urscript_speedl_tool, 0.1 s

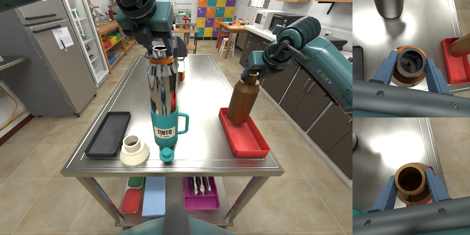R 283 228 513, 0 76 65, 100 0 0, 48. L -44 111 422, 19 76 62, 96 -1 -29, 48. Base. Head 0 40. Camera 1383, 0 65 76, 100 0 0

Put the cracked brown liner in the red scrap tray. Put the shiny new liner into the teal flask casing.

speedl(in_tool([-0.034, 0.000, 0.037, 0.00, 0.00, 0.00]), a=5) # right
rq_move(167) # right
speedl(in_tool([-0.097, -0.001, 0.115, 0.00, 0.00, 0.00]), a=5) # left
rq_move(171) # left
set_base([0.000, 0.000, 0.00])
set_head([0.00, 0.00])
